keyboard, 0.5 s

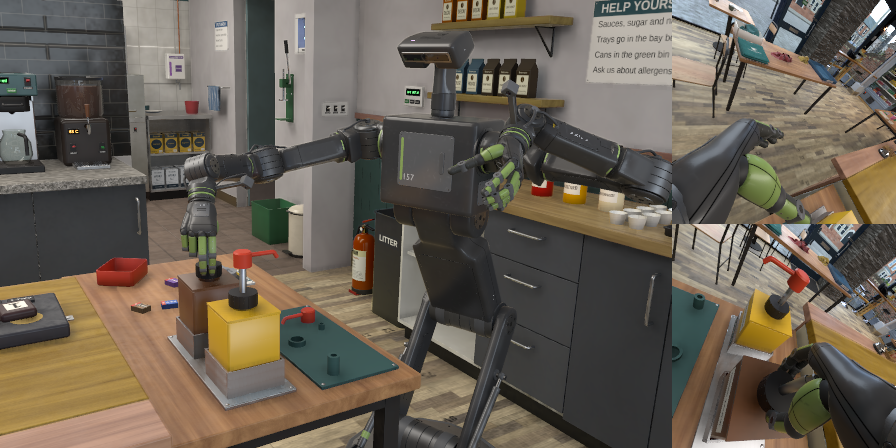R -271 426 1315, -1 100 -1, 15 0 -99, 49, tips 15 15 124, 24 79 125, 6 79 125, -10 40 64, -21 39 58. L 253 200 1148, -86 45 -25, -37 -21 91, 96, tips 15 12 123, 21 -106 124, 4 -106 125, -13 -107 122, -28 -104 102. Base. Camera 613, 1 24 97, 100 -2 0

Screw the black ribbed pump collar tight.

R> d1 e46 l1 x16 thumb 0 3 -1 index -1 -6 -1 middle 0 -4 -1 ring 0 0 -4 little 1 0 -4
